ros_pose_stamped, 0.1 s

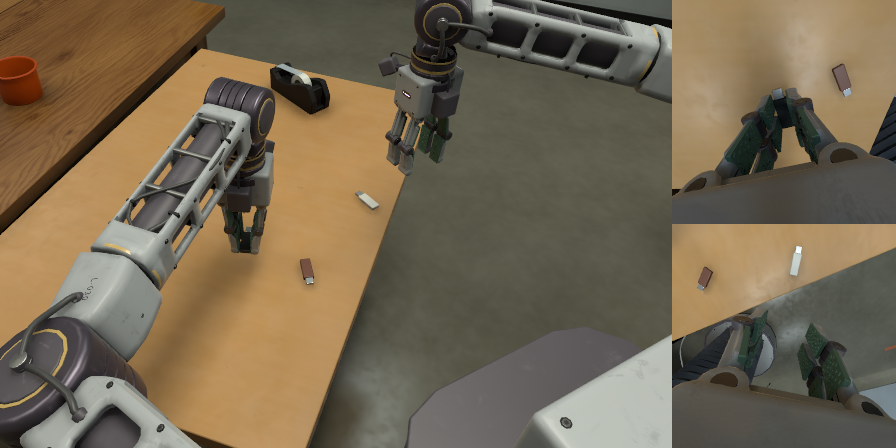R 605 -156 183, -1 0 -100, 9 -100 0, 52. L 646 122 79, 0 1 -100, -52 -86 -1, 17. Camera 52 328 718, 61 -38 -70, -48 -88 6
right_pose: {position: {x: 0.6046, y: -0.1558, z: 0.1832}, orientation: {x: 0.999, y: 0.047, z: -0.005, w: 0.001}}
right_gripper: {position: 0.0523}
left_pose: {position: {x: 0.6459, y: 0.1217, z: 0.0786}, orientation: {x: -0.964, y: 0.267, z: 0.000, w: 0.007}}
left_gripper: {position: 0.0174}

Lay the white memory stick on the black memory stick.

right_pose: {position: {x: 0.6438, y: -0.1519, z: 0.1498}, orientation: {x: 0.998, y: 0.061, z: -0.001, w: -0.002}}
right_gripper: {position: 0.0448}
left_pose: {position: {x: 0.6227, y: 0.0770, z: 0.0746}, orientation: {x: -0.979, y: 0.206, z: -0.001, w: 0.003}}
left_gripper: {position: 0.0004}
